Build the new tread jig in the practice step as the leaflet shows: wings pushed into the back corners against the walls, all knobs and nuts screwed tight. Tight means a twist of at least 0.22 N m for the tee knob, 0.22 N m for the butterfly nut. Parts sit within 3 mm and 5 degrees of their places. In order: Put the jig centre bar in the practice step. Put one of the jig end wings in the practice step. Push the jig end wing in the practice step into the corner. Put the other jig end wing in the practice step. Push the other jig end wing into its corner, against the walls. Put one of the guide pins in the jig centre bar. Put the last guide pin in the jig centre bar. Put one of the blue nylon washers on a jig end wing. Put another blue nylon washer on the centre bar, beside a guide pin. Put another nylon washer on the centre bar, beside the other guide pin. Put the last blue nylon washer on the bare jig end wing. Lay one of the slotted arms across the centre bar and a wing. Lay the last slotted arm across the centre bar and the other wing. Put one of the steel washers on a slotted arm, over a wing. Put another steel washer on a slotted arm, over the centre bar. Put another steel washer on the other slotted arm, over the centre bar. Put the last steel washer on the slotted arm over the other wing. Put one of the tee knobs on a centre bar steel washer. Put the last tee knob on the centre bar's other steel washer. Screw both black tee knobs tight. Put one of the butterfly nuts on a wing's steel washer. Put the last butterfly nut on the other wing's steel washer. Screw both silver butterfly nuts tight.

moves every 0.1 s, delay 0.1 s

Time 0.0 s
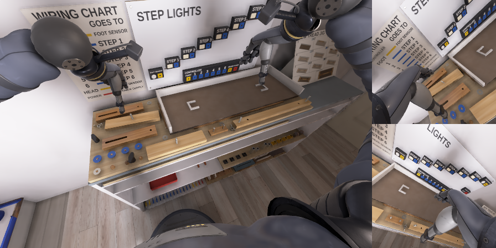C551 R549559355500600500478500598096t515488623i521606624m504606625r487607622l472604602e616553301 L445572338500600500522500403096t515512623i521394624m504394625r487393622l472396602e379543281 E487551

hold
E510501
E535504
E568508
E598512
E614514
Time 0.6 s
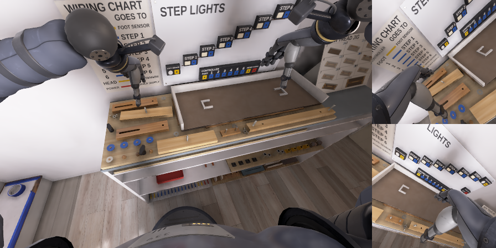C553 R568559345500600500495500600096t515488623i521606624m504606625r487607622l472604602e625553280 L464572345500600500505500400096t515512623i521394624m504394625r487393622l472396602e389542301 E497553

E611513
E589511
E555506
hold
hold
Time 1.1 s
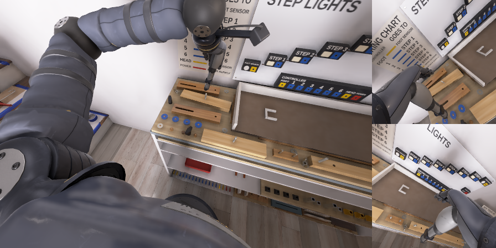C556 R612558299500600500542500591096t515488623i521606624m504606625r487607622l472604602e632552215 L519571348500600500458500409096t515512623i521394624m504394625r487393622l472396602e432542344 E525556

hold
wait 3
R500499500 L500499500
R500494500e500494500 L500494500e500494500
R500486500e500486500 L500486500e500486500
R499479500e500480501 L500479500e500480500
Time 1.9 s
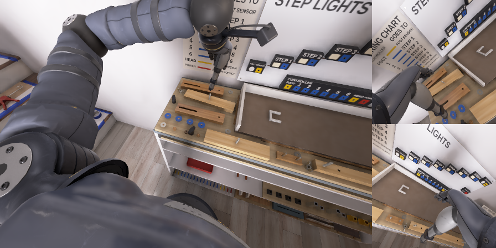C556 R613557297500600500544500590096t515488623i521606624m504606625r487607622l472604602e631552213 L522570348500600500456500410096t515512623i521394624m504394625r487393622l472396602e434541345 E526556

R499476499e500479502 L499476499e500478500
R500478499e500479500 L499477499e500478500
R500483500e500480497 L500483500e500481500
R500491500e500488497 L500492500e499489500
L500498500
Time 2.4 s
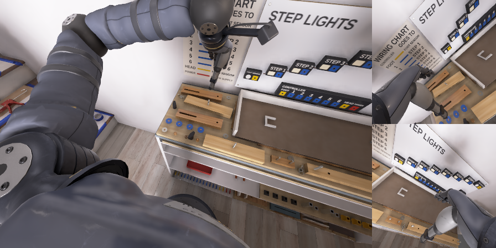C556 R613557297500600500544500590096t515488623i521606624m504606625r487607622l472604602e631552213 L522570348500600500456500410096t515512623i521394624m504394625r487393622l472396602e434541345 E526556

hold
hold
hold
hold
R499501500
R497503501500500502500
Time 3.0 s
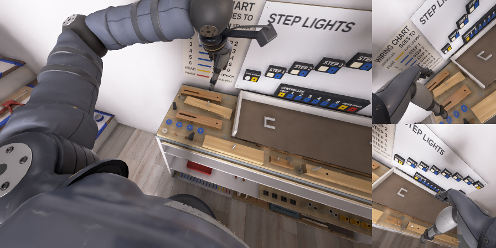C556 R613558297500600500544500590096t515488623i521606624m504606625r487607622l472604602e631552213 L522571348500600500456500410096t515512623i521394624m504394625r487393622l472396602e434542345 E526556

R493507502501499506500
R488511503501499510500
R483515503501499513500
R478517503501500516500
R473519502501500520500e499505488
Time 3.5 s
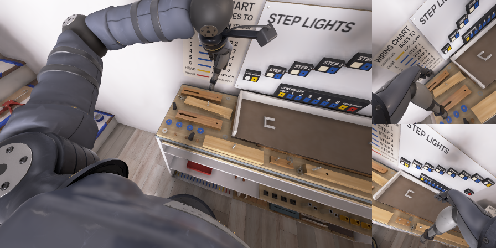C556 R607562298487599501542505590096t515488623i521606624m504606625r487607622l472604602e631554211 L522571348500600500456500410096t515512623i521394624m504394625r487393622l472396602e434541345 E526556

R468519501500501524500e499504486
R464518500500503529500
R461514500499505533500
R459506502498508537500
R458495506498510541500
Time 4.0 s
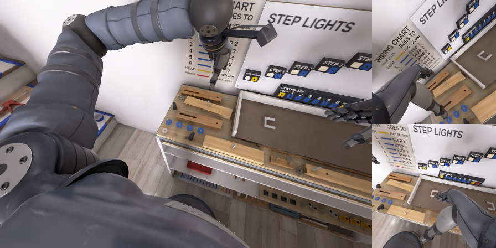C556 R588571299443582503539524589096t515488623i521606624m504606625r487607622l472604602e631557205 L522571348500600500456500410096t515512623i521394624m504394625r487393622l472396602e434542345 E526556

R459483509497513545500
R464473511495515548500
R472467513493517552500e498504493
R483465515489518555500e498504493
R496466517485519557500
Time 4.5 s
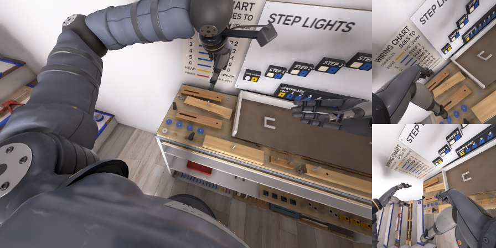C556 R566559304403513519523560577096t515488623i521606624m504606625r487607622l472604602e630561201 L522571348500600500456500410096t515512623i521394624m504394625r487393622l472396602e434541345 E526556

R508469520482520559500
R520472522480519562500
R529475524480518564500
R536482524480517565500
R541493522479516566500
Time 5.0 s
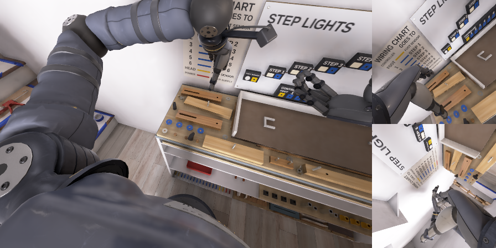C556 R574540317452436559463576553096t515488623i521606624m504606625r487607622l472604602e629565200 L522571348500600500456500410096t515512623i521394624m504394625r487393622l472396602e434542345 E526556

R543507519478515567500
R541521515479514566500e497515507
R536535510479514564500
R530544505479515562500
R522552499480516560500
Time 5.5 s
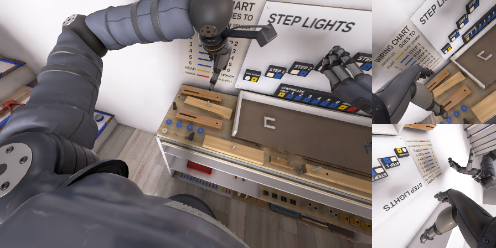C556 R599547327545467583415514551096t515488623i521606624m504606625r487607622l472604602e627572202 L522571348500600500456500410096t515512623i521394624m504394625r487393622l472396602e434542345 E526556

R514556494480517557500e497512504
R506557489480517552500e497510503
R499555484480517548500e496511503
R493552479481518544500e496512502
R489547477481518539500
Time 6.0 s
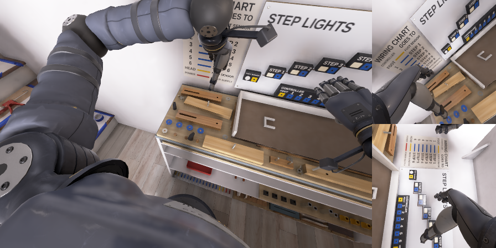C556 R606581322557556561451464579096t515488623i521606624m504606625r487607622l472604602e625579204 L522571348500600500456500410096t515512623i521394624m504394625r487393622l472396602e434542345 E526556

R485542476482517534500
R484536475483516529500
R484530475483515525500
R485525477485513521500
R486519480487511516500
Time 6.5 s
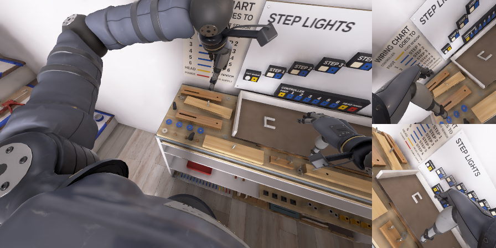C556 R597604308522595522499478598096t515488623i521606624m504606625r487607622l472604602e624584204 L522571348500600500456500410096t515512623i521394624m504394625r487393622l472396602e434541345 E526556

R489514483489509513500
R491511486491507510500
R493508490493505506500
R496504494496503503500
hold
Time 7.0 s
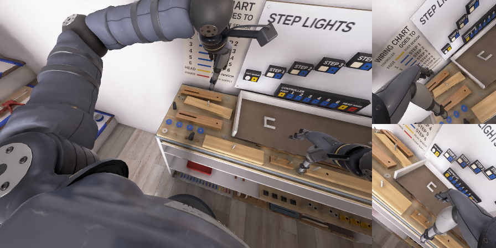C556 R591612298501600501518498598096t515488623i521606624m504606625r487607622l472604602e623586205 L522571348500600500456500410096t515512623i521394624m504394625r487393622l472396602e434541345 E526556

hold
R500500500500500500500
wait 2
B500500496
B500500489
B500500481
B500500473
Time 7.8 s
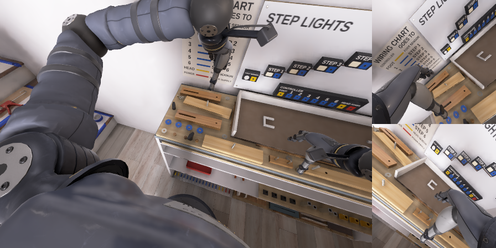C556 R591612298500600500519500598096t515488623i521606624m504606625r487607622l472604602e623586205 L522571348500600500456500410096t515512623i521394624m504394625r487393622l472396602e434541345 E526556

L502500499 B500500464
B500500456
R501500499 B500500450
B500500444
B500500438
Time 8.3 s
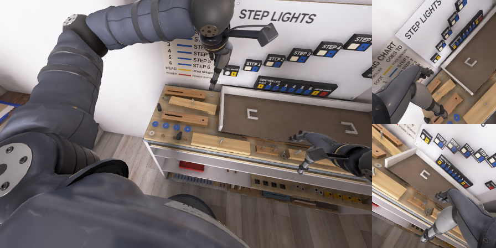C556 R591612297500600500519500598096t515488623i521606624m504606625r487607622l472604602e623586205 L522571348500600500456500410096t515512623i521394624m504394625r487393622l472396602e434541345 E526556

R500499499 B500500432
B500500428
B500500424
L501500499 B500500421
B500500419
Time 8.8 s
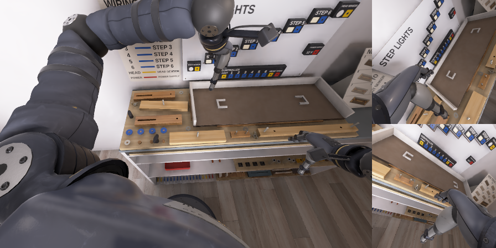C556 R591612297500600500519500598096t515488623i521606624m504606625r487607622l472604602e623585204 L522571348500600500456500410096t515512623i521394624m504394625r487393622l472396602e434541345 E526556

R500500499 B500500417
B500500416
B500500416
B500500418
B500500420
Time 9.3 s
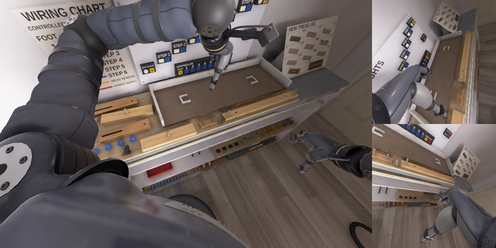C556 R591612297500600500519500598096t515488623i521606624m504606625r487607622l472604602e623585204 L522571348500600500456500410096t515512623i521394624m504394625r487393622l472396602e435541345 E526556

B500500422
L499499500 B500500426
B500500430
B500500436
B500500441
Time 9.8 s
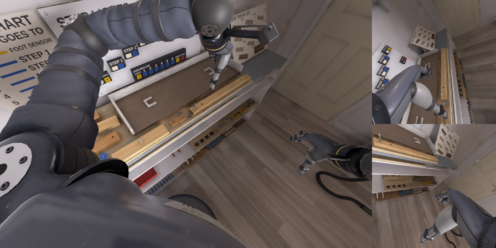C556 R591612297500600500519500598096t515488623i521606624m504606625r487607622l472604602e623585204 L522571348500600500456500410096t515512623i521394624m504394625r487393622l472396602e434541345 E526556

R499500501 L499500500 B500500448
B500500454
B500500462
B500500469
L499500500 B500500478
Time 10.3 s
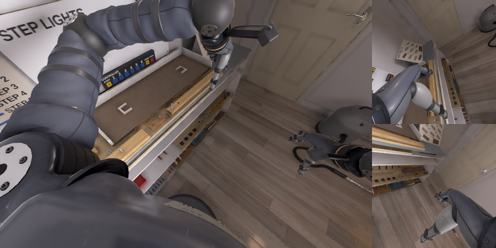C556 R591612297500600500519500598096t515488623i521606624m504606625r487607622l472604602e623586205 L522571348500600500456500410096t515512623i521394624m504394625r487393622l472396602e434541345 E526556

B500500486
R499500501 L498500501 B500500494
hold
R499499501
hold
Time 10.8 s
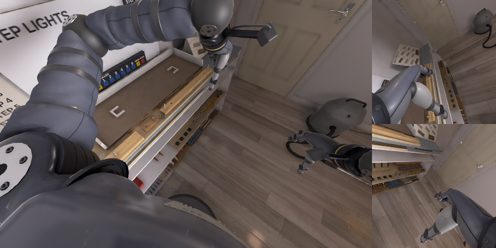C556 R591612298500600500519500598096t515488623i521606624m504606625r487607622l472604602e623586205 L522571348500600500456500410096t515512623i521394624m504394625r487393622l472396602e434541345 E526556

hold
hold
B502500500
B508500500
B517500500
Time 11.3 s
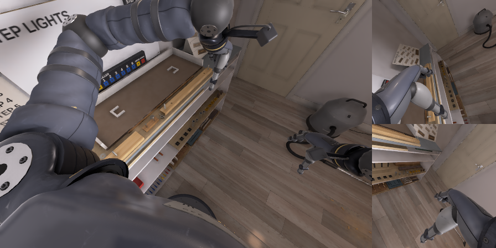C556 R591612298500600500519500598096t515488623i521606624m504606625r487607622l472604602e623586205 L522571348500600500456500410096t515512623i521394624m504394625r487393622l472396602e434542346 E526556

B526500501
B535500501
B543500501
B551500501
B557500502
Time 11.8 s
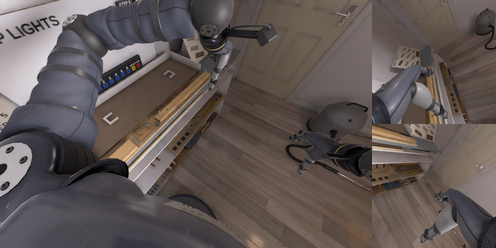C556 R591612298500600500519500598096t515488623i521606624m504606625r487607622l472604602e623586205 L522571348500600500456500410096t515512623i521394624m504394625r487393622l472396602e434542346 E526556

B562500502
B566500502
B569500502
B570500502
B569500502
